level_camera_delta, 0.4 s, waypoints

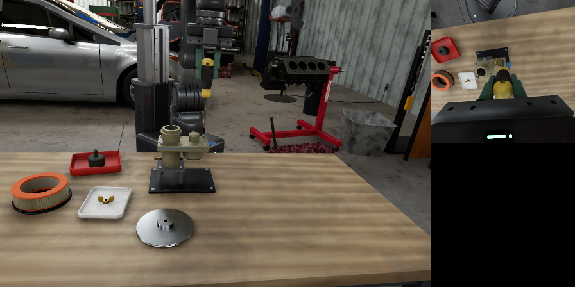R -13 134 783, 0 100 0, 100 0 8, 32. Base. Camera 439, 3 39 92, 100 -7 0

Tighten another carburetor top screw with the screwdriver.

R499510498500504500469 B500500500
